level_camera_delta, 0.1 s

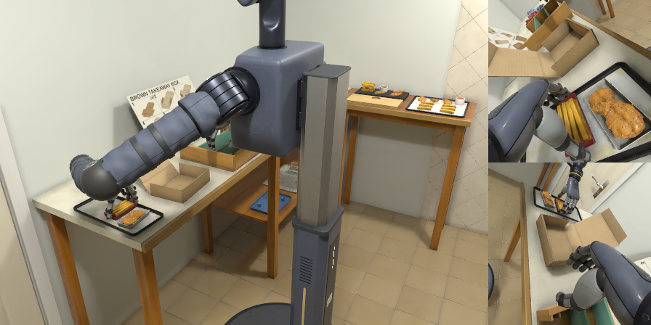R -93 604 1423, -8 100 -3, -91 -8 -40, 53, tips 15 13 124, 21 81 125, 4 81 125, -12 82 121, -28 84 109. L -414 708 1164, 1 100 3, -51 3 -86, 96, tips 16 17 121, 21 -99 126, 4 -96 125, -12 -96 121, -27 -95 107. Base. Camera 1591, -1 43 90, 100 2 0

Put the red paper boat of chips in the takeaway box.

R500500500500500500499t500500500i500499500r500500500l500500500 L500501499500500500485t499484504i500511500m500503500r500502500l500502501 B500500500
